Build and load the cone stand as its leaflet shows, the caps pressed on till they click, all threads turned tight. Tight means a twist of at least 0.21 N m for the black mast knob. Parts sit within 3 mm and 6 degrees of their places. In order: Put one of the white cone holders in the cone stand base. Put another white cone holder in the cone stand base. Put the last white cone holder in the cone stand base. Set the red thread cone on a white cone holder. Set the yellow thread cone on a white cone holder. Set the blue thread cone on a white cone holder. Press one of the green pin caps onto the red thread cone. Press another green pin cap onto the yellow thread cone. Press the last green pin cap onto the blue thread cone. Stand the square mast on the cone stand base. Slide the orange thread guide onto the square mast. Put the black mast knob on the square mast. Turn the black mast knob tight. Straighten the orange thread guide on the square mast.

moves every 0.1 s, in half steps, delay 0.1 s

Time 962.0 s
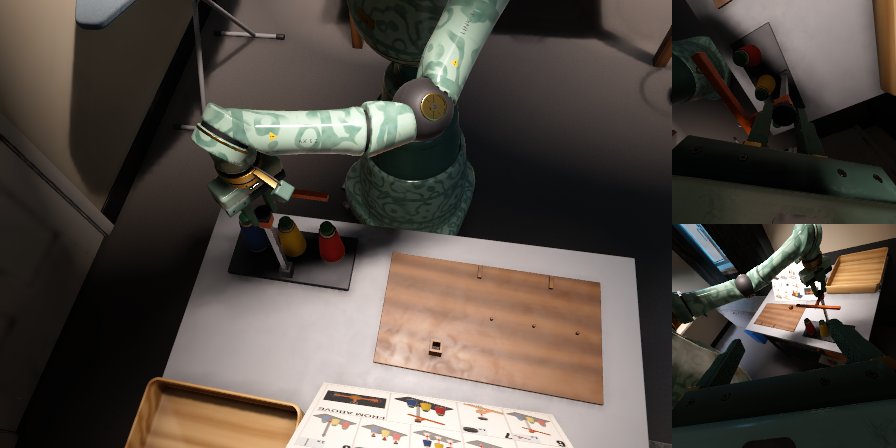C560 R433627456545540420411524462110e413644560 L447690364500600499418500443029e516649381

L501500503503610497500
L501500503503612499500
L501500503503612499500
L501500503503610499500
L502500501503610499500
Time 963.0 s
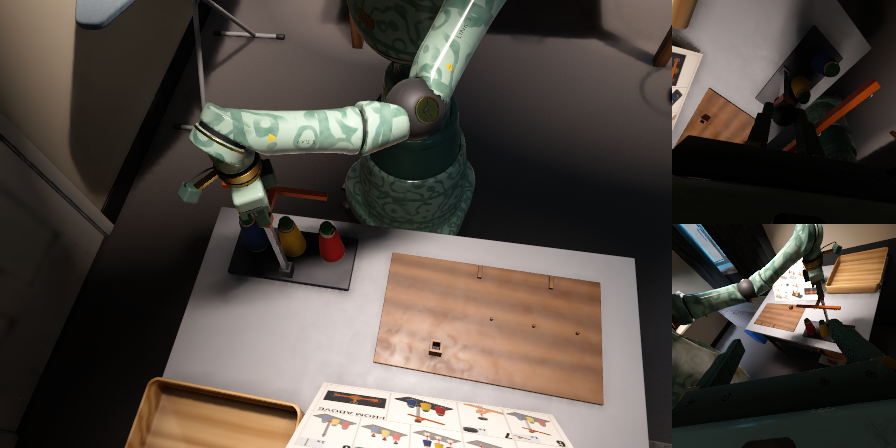C560 R433627456545540420411524462110e413644560 L447690364501600499481501598028e513653385

L501500503504604500500
L499500502504566500500
L499500502504526500500
L501500503
hold
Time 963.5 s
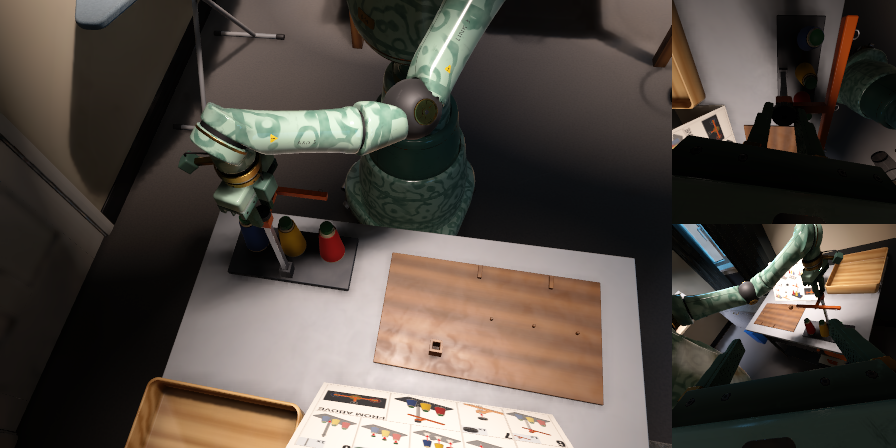C560 R433627456545540420411524462110e413644560 L447690364501600499540500592028e513654386

L501500503502500501516
hold
L502498501502492501500
L502498501500456500500
L500498500500416500500
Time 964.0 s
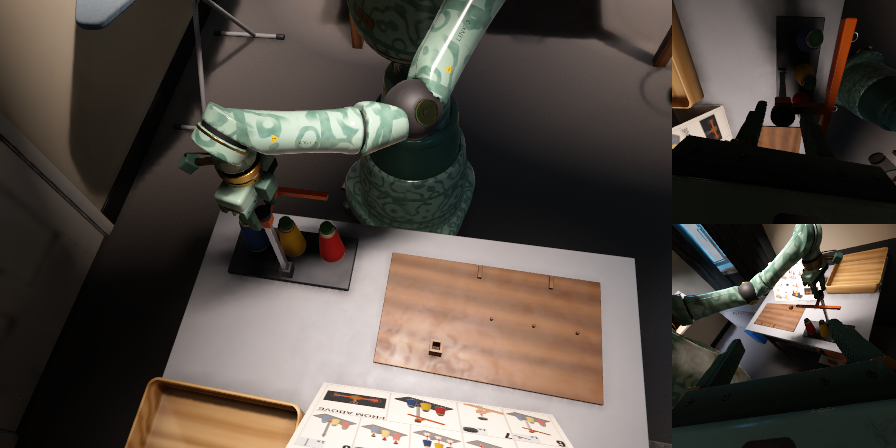C560 R433627456545540420411524462110e413644560 L447690364500600500535500594044e513655386

L500498500499396502500
L503498499497392501500
L502498501497390501500
L500498500500390500500e501496498
L500498500500390500500
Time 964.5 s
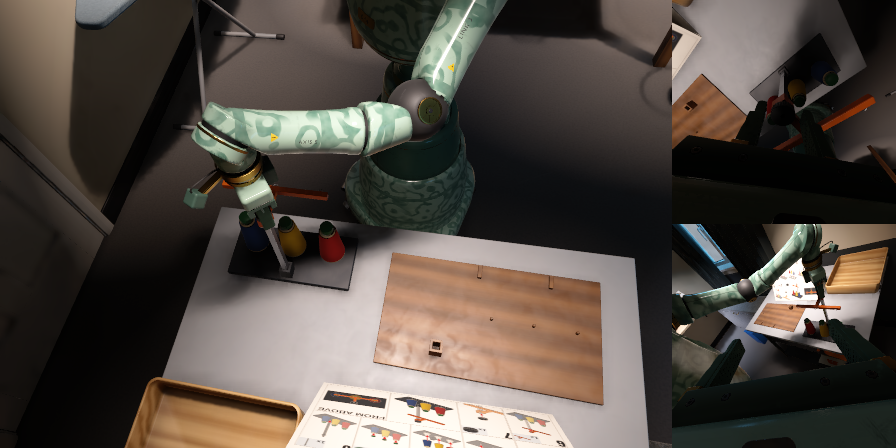C560 R433627456545540420411524462110e413644560 L447690365500600500445500584044e514653384

L502500501498392499500
L502500501497392501500
L502498501497390501500
L500498500499390502500
L500498500499392502500e502494496
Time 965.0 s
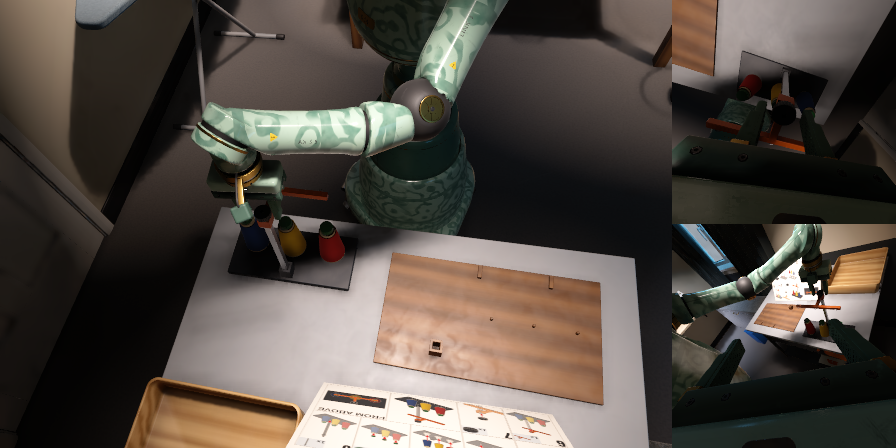C560 R433627456545540420411524462110e413644560 L447690365500600500400500501044e515651383

L500500500499392502500
L502500501498390499500
L503500499498390499500
L502498501499390502500
L500498500499392502500
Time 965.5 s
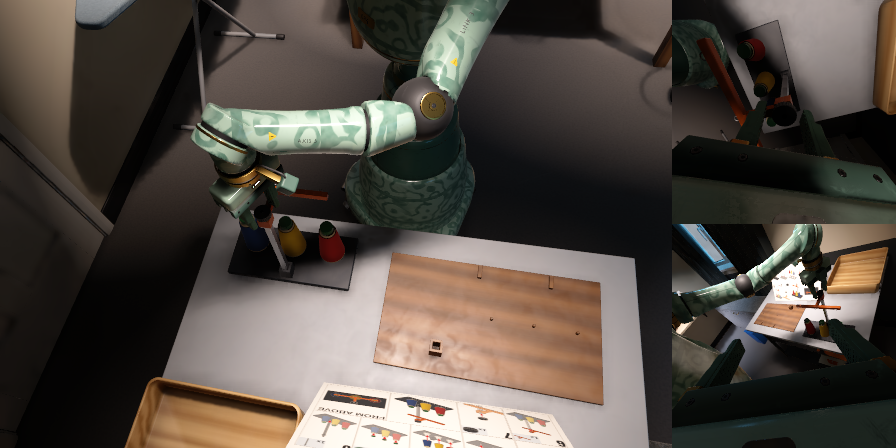C560 R433627456545540420411524462110e413644560 L447690364500600500444500417044e516649381

L500498500499392502500
L502498501500392500500e502496496
L502498501500390500500
L500500500499390502500
L501498498497390501500
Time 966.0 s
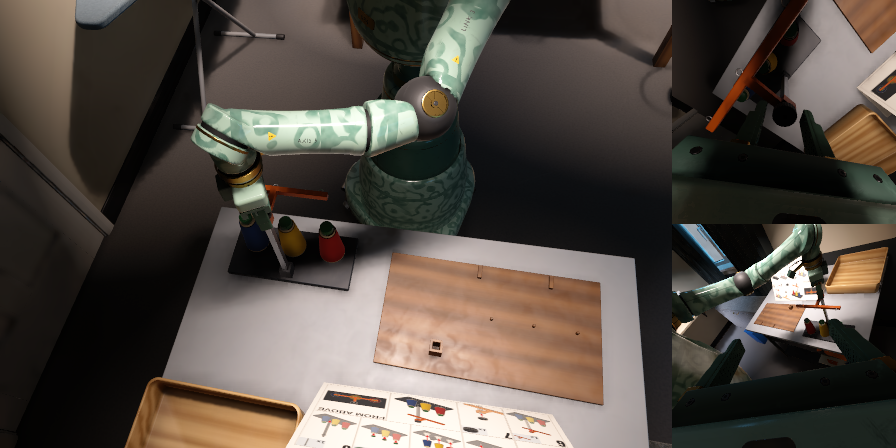C560 R433627456545540420411524462110e413644560 L447690365500600500538500407044e517647380

L502498501497392501500
L502498501499392502500
L500498500499390502500
L500500500500390500500
L500500500499392502500e501494498
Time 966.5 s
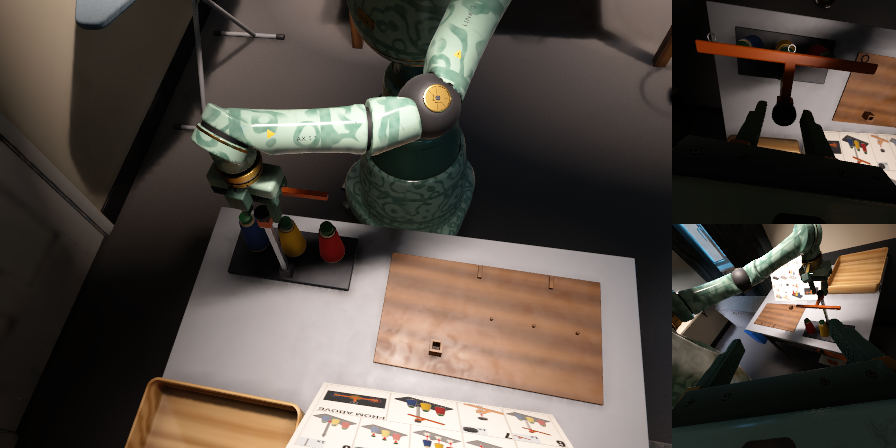C560 R433627456545540420411524462110e413644560 L447690364500600500598500480044e518644378

L502498501499398502500
L502498501499434502500
hold
hold
hold
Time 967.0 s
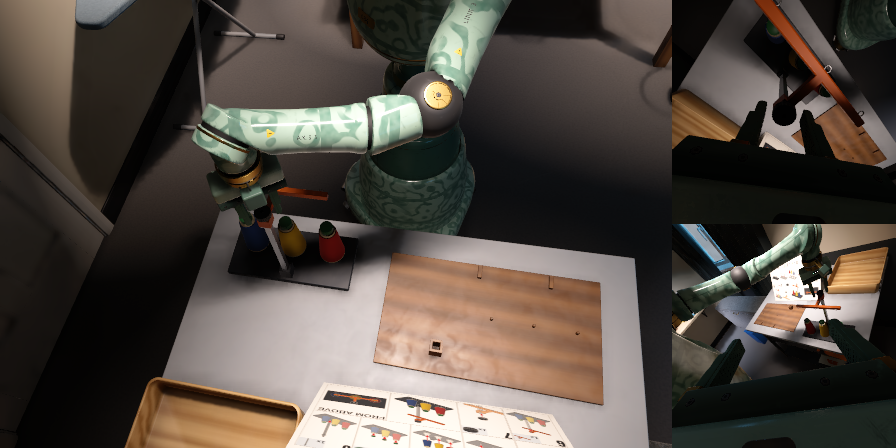C560 R433627456545540420411524462110e413644560 L447690364500600500593500537044e518642377

L502500501500500500474
hold
hold
hold
L500500500501524498500
L500500500501566498500
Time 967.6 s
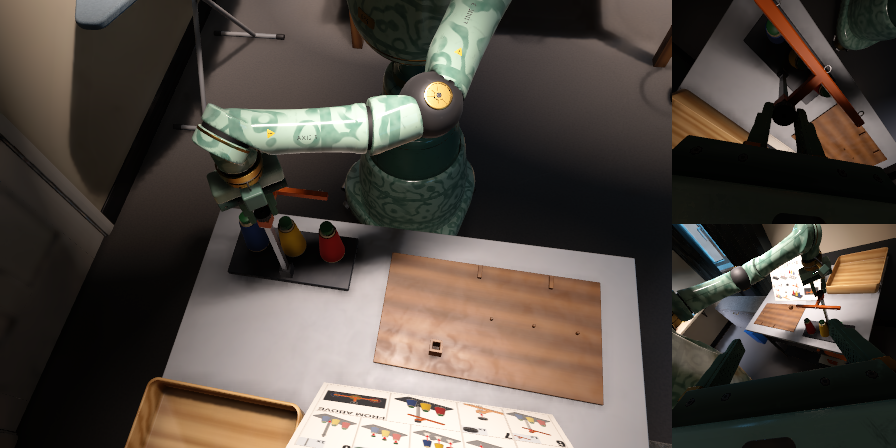C560 R433627456545540420411524462110e413644560 L447690364500600500593500537028e518642377

L501500503501598498500
L501500503503608499500
L501500503503608499500
L502500501503608499500
L499500502503610499500e496516509
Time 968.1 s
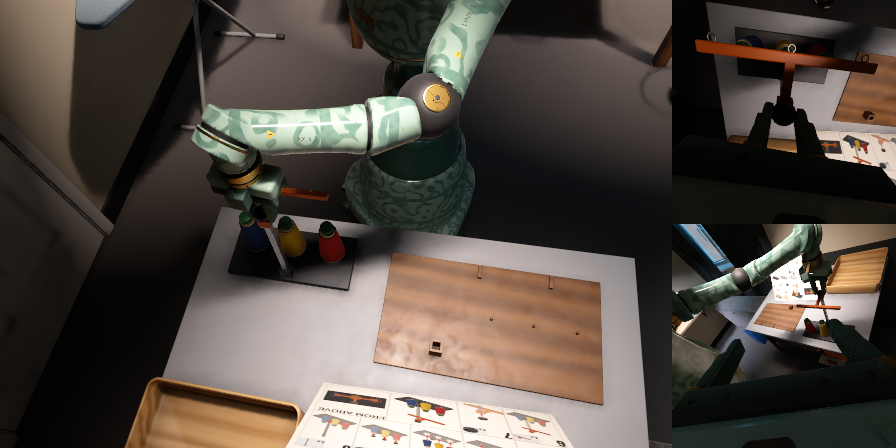C560 R433627456545540420411524462110e413644560 L447690364500600500592500460028e518644378

L499500502503610499500
L499500502502610501500
L501500503502608501500
L501500503502608501500
L499500502503610499500
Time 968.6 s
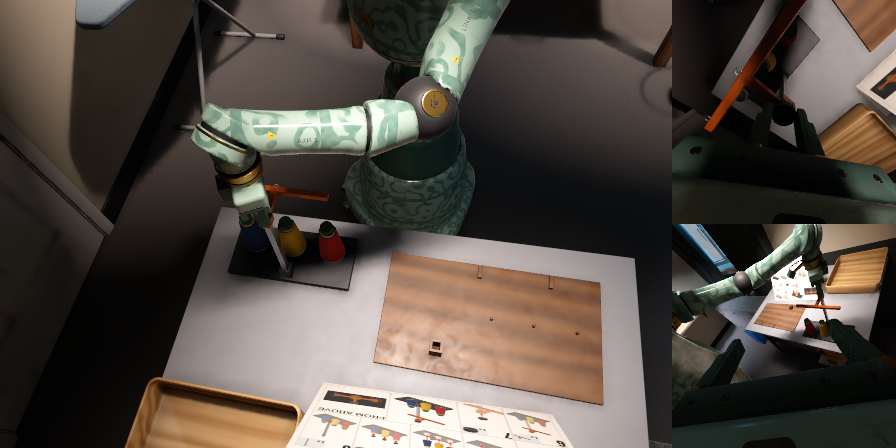C560 R433627456545540420411524462110e413644560 L447690364500600499518499402028e517647380

L499500502503610499500
L501500503504608500500
L501500503504608500500e496512509
L501500503503610497500
L501500503503610497500
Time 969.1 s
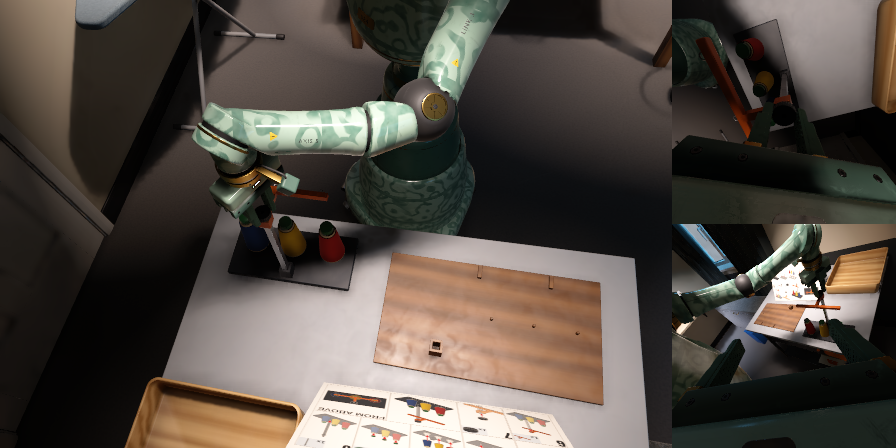C560 R433627456545540420411524462110e413644560 L447690364500600499428499430028e516649381

L501500503503610497500
L502500501503608499500
L502500501501610498500
L502500501501610498500e493512510
L501500503503610499500
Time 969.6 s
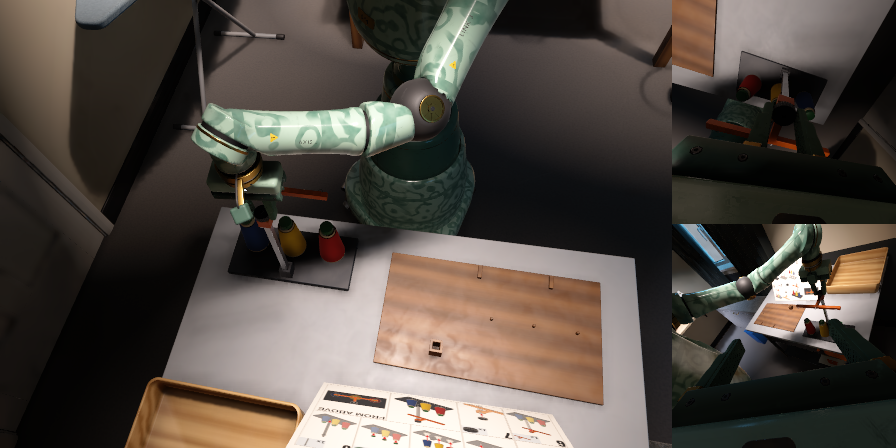C560 R433627456545540420411524462110e413644560 L447690364500600500402500521028e515651383

L501500503503608499500
L502500501503608499500
L499500502502610501500
L499500502502610501500
L499500502502610501500
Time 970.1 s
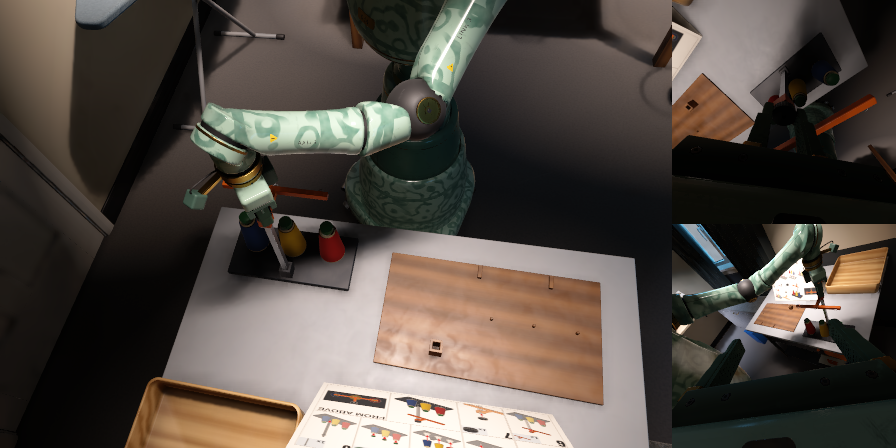C560 R433627456545540420411524462110e413644560 L447690364501600499463501593028e514653385

L499500502504608500500
L501500503504586500500
L501500503504544500500
L501500503502512501516
hold
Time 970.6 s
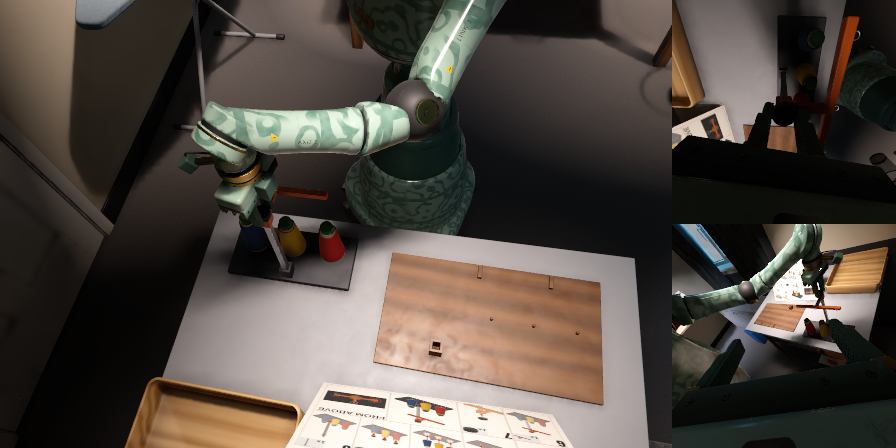C560 R433627456545540420411524462110e413644560 L447690364500600499539501592028e513654386

hold
hold
L501498498500476500500e496500505
L501498498500436500500
L502500501500404500500
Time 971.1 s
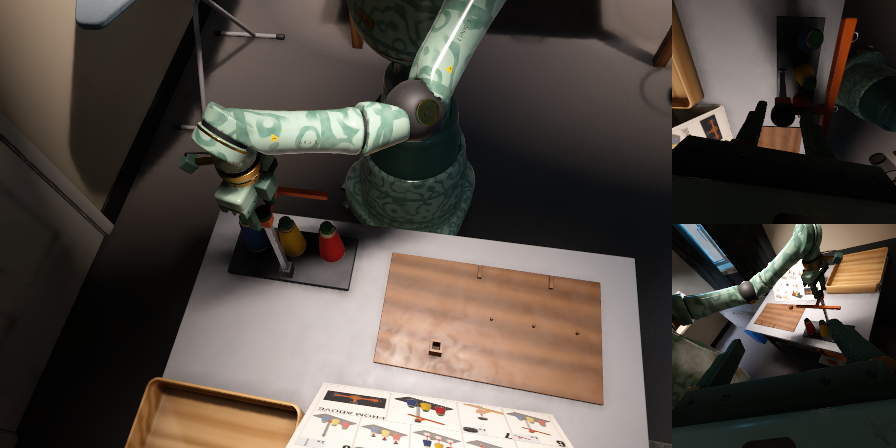C560 R433627456545540420411524462110e413644560 L447690364500600500534500594044e513654386

L502500501500392500500
L502498501497390501500
L500498500497390501500
L500498500497392501500
L500498500499392502500e502498496
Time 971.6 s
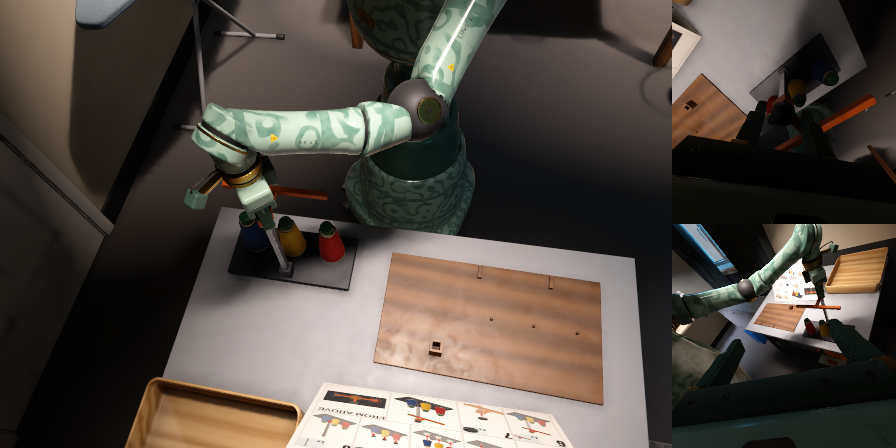C560 R433627456545540420411524462110e413644560 L447690365500600500445500584044e514653384

L502498501499390502500
L502500501500390500500
L501500498498390499500
L500500500498392499500
L502498501497392501500
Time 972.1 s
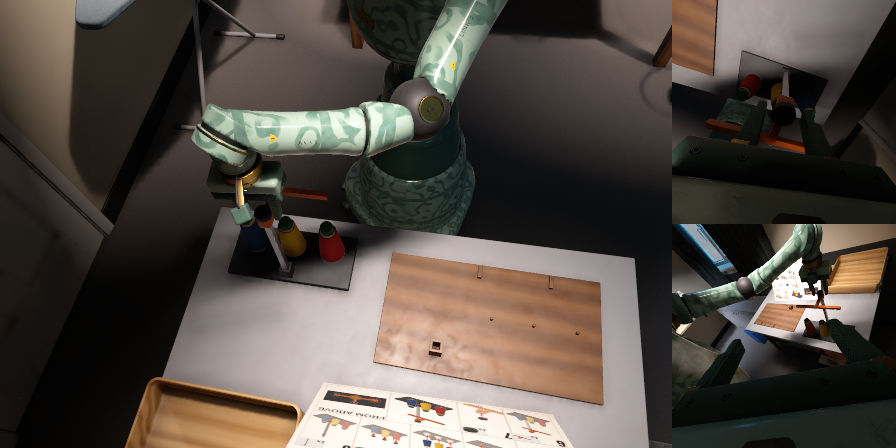C560 R433627456545540420411524462110e413644560 L447690364500600500400500501044e515651383

L502498501499392502500
L502498501499390502500e502496496
L500498500499390502500
L500500500497392501500
L502500501500392500500
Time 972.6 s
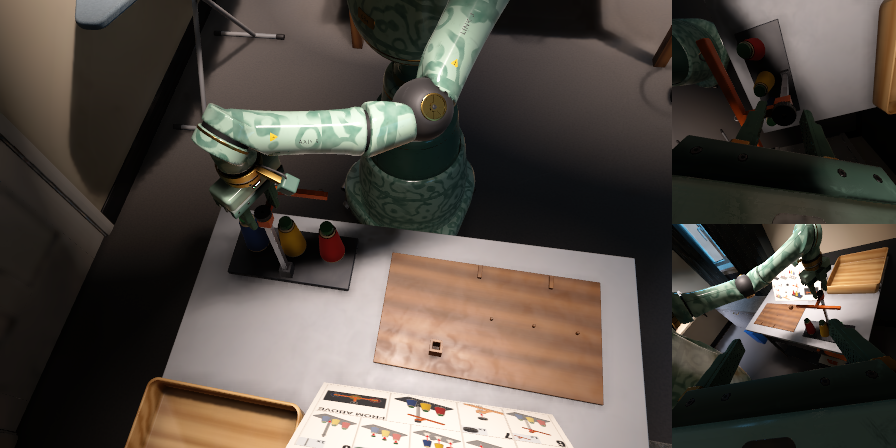C560 R433627456545540420411524462110e413644560 L447690364500600500444500417044e516649381

L502498501500390500500
L501498498499390502500
L500498500499392502500
L501498503499392502500
L502498501500390500500e501496498
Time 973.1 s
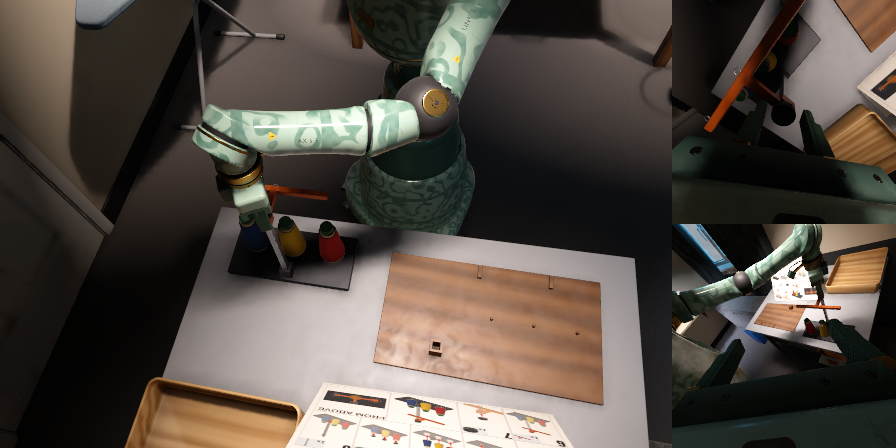C560 R433627456545540420411524462110e413644560 L447690364500600500537500407044e517646379

L502500501500390500500
L500500500497390501500
L500498500497392501500
L500498500499392502500
L502498501499390502500
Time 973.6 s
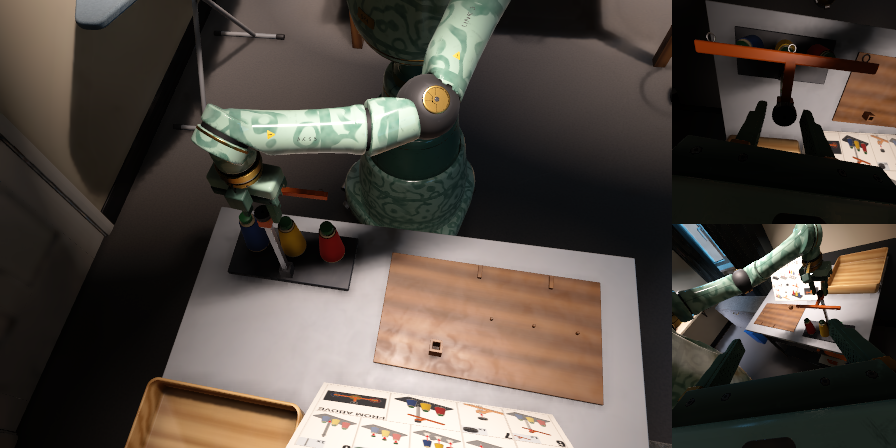C560 R433627456545540420411524462110e413644560 L447690364500600499598500479044e517644378

L502498501500414500500
L500498500500456500500
hold
hold
hold
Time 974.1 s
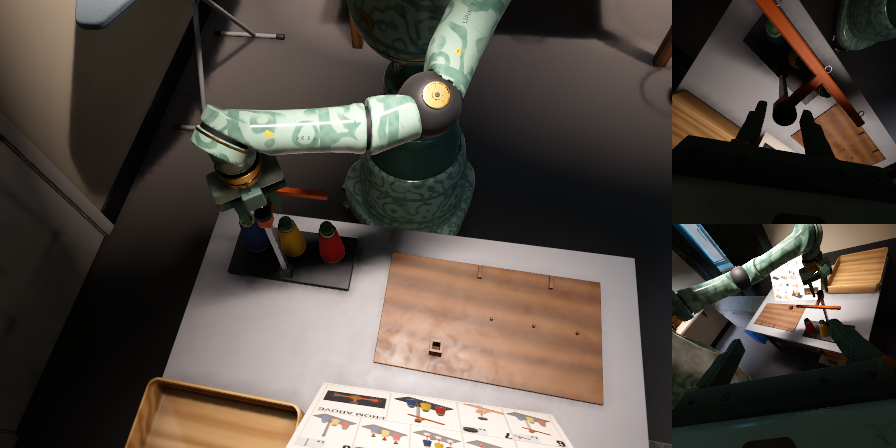C560 R433627456545540420411524462110e413644560 L447690364500600500593500538044e518642377

L502500501500502500474
hold
hold
hold
L502498501500522500500
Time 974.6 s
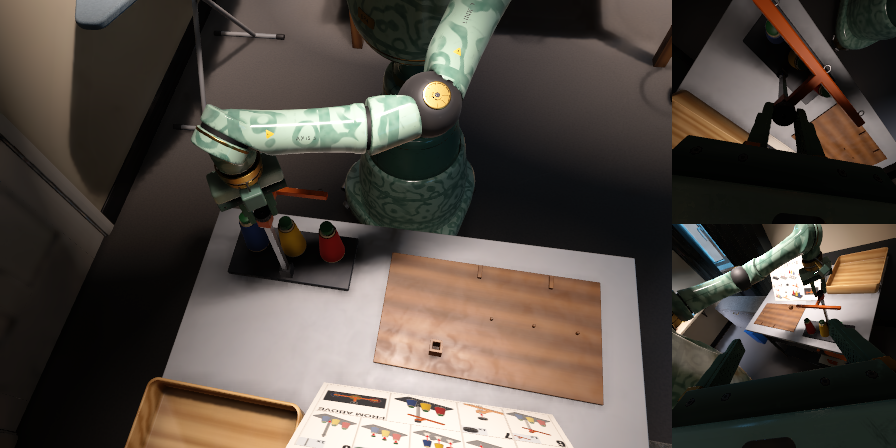C560 R433627456545540420411524462110e413644560 L447690365500600500593500537028e518642377

L502500501500564500500
L500500500500596500500
L500500500503608499500
L499500502503610499500e494516508
L499500502503610499500
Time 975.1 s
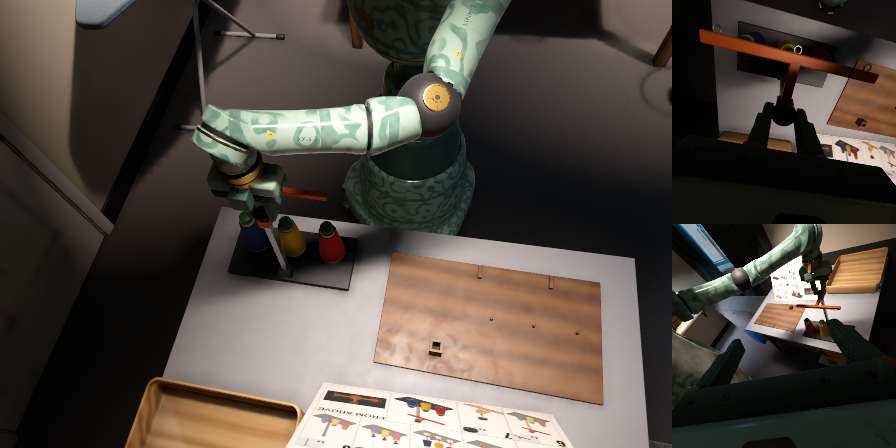C560 R433627456545540420411524462110e413644560 L447690364500600500595500470028e518644378

L501500503502610501500
L501500503502610501500
L501500503502610501500
L499500502503608499500
L499500502503608499500
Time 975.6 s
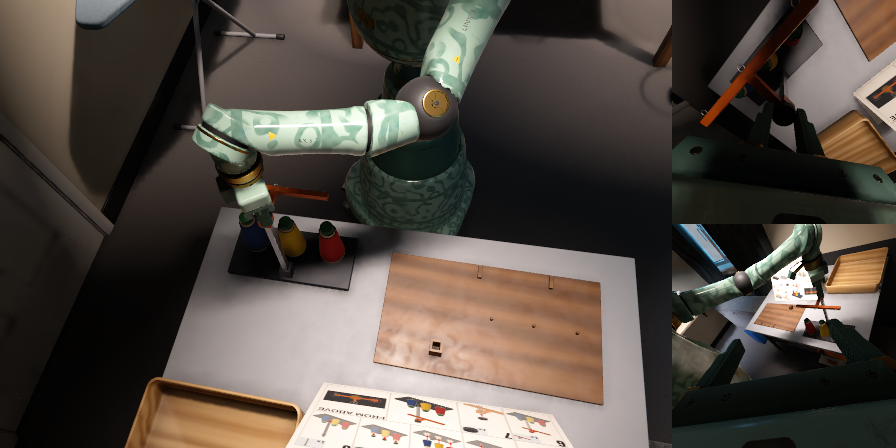C560 R433627456545540420411524462110e413644560 L447690364500600500527500404028e517647380

L499500502503610499500
L499500502502610501500
L501500503504610500500e496514509
L501500503503608499500
L501500503503608499500
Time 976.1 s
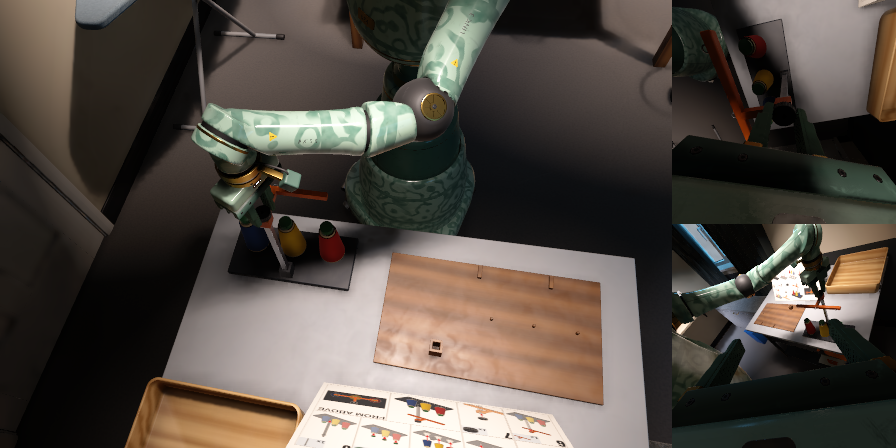C560 R433627456545540420411524462110e413644560 L447690364500600499435500424028e516649381

L501500503503610499500
L502500501503610499500
L502500501503610499500
L502500501501608498500
L502500501501608498500
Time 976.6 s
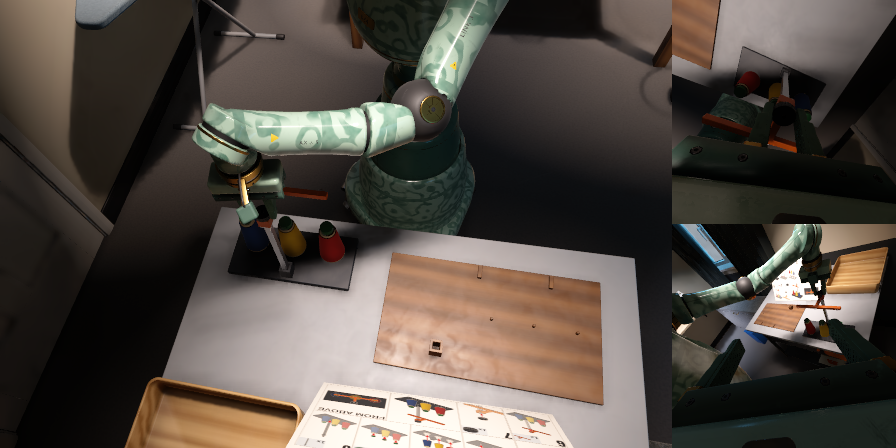C560 R433627456545540420411524462110e413644560 L447690364500600500401500512028e515651383

L500500500501610498500e492510512
L500500500503610499500
L501500503503608499500
L501500503502610501500
L499500502502610501500
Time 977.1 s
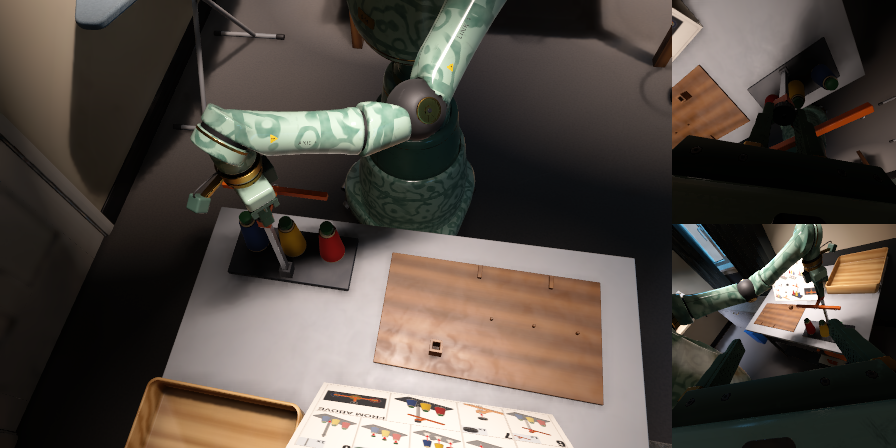C560 R433627456545540420411524462110e413644560 L447690364501600500454501589027e514653385

L499500502503610499500
L499500502504610500500
L500500504504586500500
L500500504504544502500
L501500503504512502517
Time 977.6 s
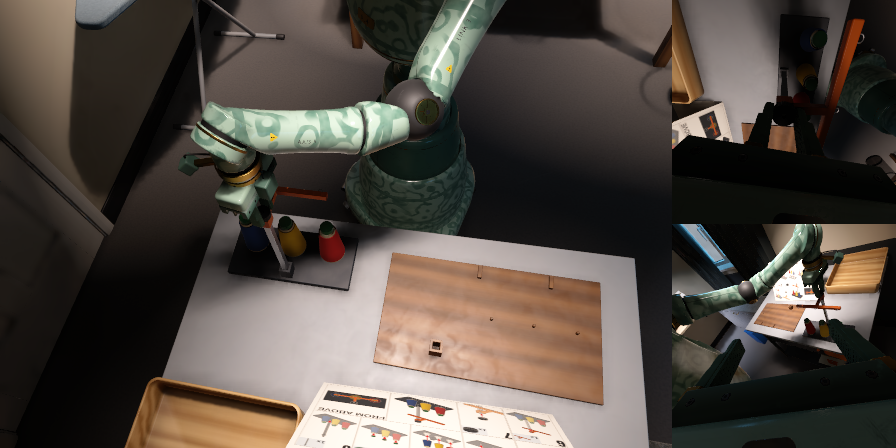C560 R433627456545540420411524462110e413644560 L447690364501600498538502592027e513654386

hold
hold
hold
L502498501502476501500e497502503
L502498501500434500500
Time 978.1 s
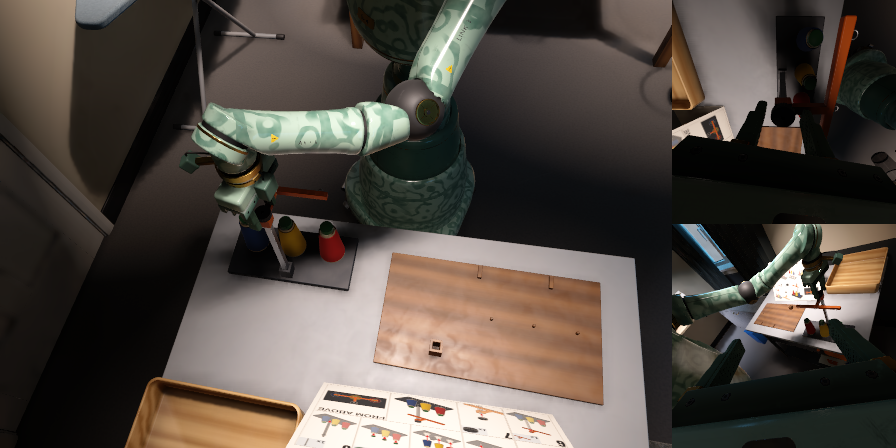C560 R433627456545540420411524462110e413644560 L447690364500600500538500592044e514654386

L500500500498404499500
L500500500497392501500
L500498500499392502500
L503498499499392502500
L502498501499390502500
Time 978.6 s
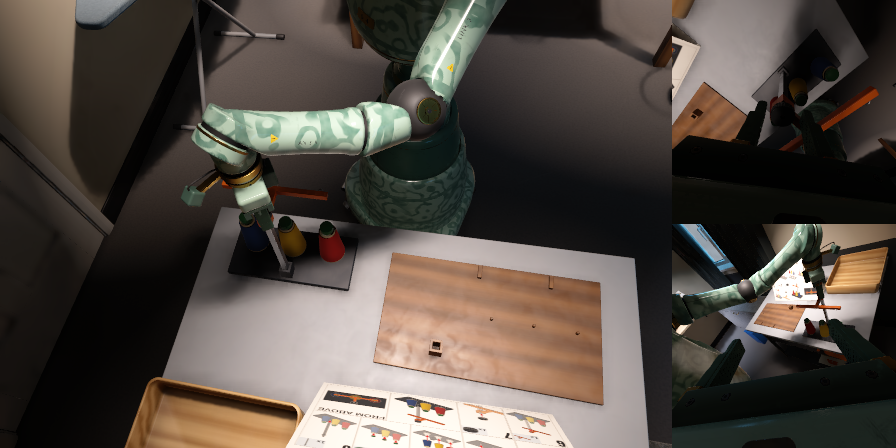C560 R433627456545540420411524462110e413644560 L447690364500600500454500589044e514653385

L502498501498390499500e501498498
L500498500498392499500
L500500500499392502500
L500500500497390501500
L502498501499390502500
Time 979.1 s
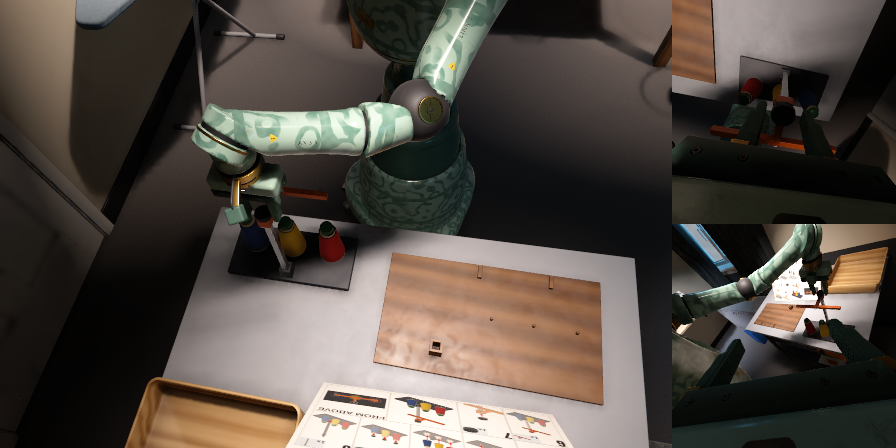C560 R433627456545540420411524462110e413644560 L447690364500600500401500511044e515652383

L502498501500390500500
L500498500500392500500
L500500500498392499500e501494498
L502498501497390501500
L502498501497390501500
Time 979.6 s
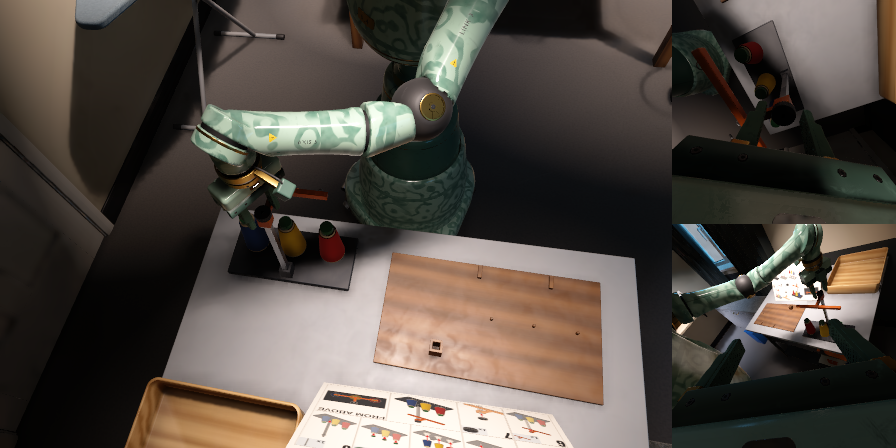C560 R433627456545540420411524462110e413644560 L447690364500600500436500423044e516649382

L500498500499392502500
L500500500499392502500
L503500499499390502500
L502498501500390500500
L500498500500390500500e498494499
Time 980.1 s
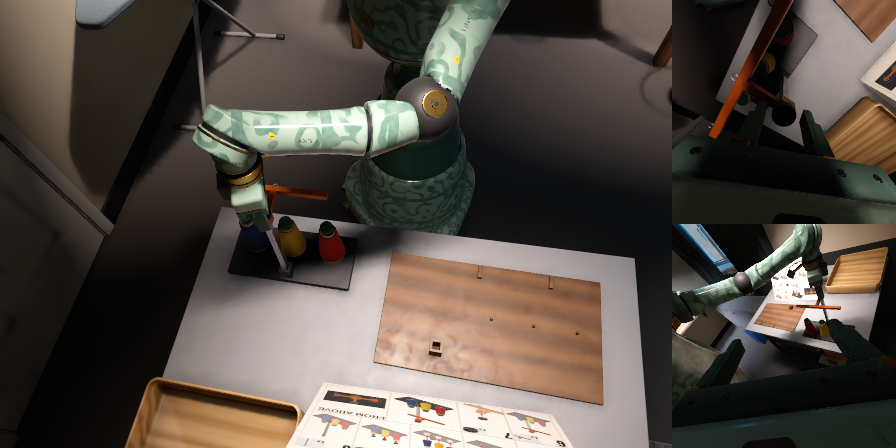C560 R433627456545540420411524462110e413644560 L447690364500600500528500404044e517647380

L500498500499392502500
L502500501497392501500
L502498501497392501500
L502498501499390502500
L500498500499390502500
